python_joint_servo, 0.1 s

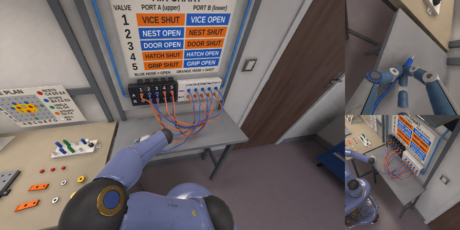R joints 87 -47 93 137 107 69 -54, 429 263 39, 37 59 -72, 92 -15 35, 1, tips 0 -8 147, 7 5 146, -8 6 147. Torso joints 425. Base. Head -10 41. Camera 23 136 617, 74 -13 -66, -18 -98 0
arm.servo_j([1.515, -0.822, 1.615, 2.396, 1.870, 1.211, -0.950])
arm.gripper.move(0.001)
arm.move_thumb(0.000, -0.008, 0.147)
arm.move_index(0.007, 0.005, 0.146)
arm.move_middle(-0.008, 0.006, 0.147)
torso.move(0.425)
base.move(0.000, 0.000, 0.000)
head.move(-0.176, 0.717)

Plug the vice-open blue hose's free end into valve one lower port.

arm.servo_j([1.511, -0.889, 1.582, 2.395, 1.885, 1.277, -0.927])
arm.gripper.move(0.000)
arm.move_thumb(0.000, 0.002, 0.142)
arm.move_index(0.007, 0.004, 0.146)
arm.move_middle(0.006, -0.003, 0.138)
